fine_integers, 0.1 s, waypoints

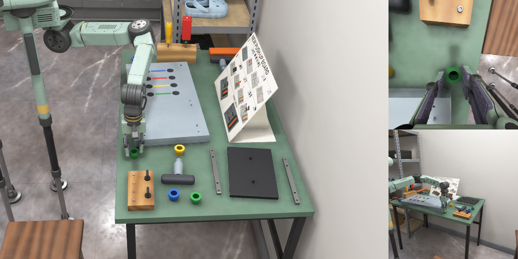R 389 -540 43, 0 0 -100, -98 18 0, 36. Base. Camera 90 -1765 1197, 31 70 -64, 93 -35 6
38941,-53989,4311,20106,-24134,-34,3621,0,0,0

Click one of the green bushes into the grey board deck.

39190,-53617,7911,19942,-24277,31,2387,35,-22,-2
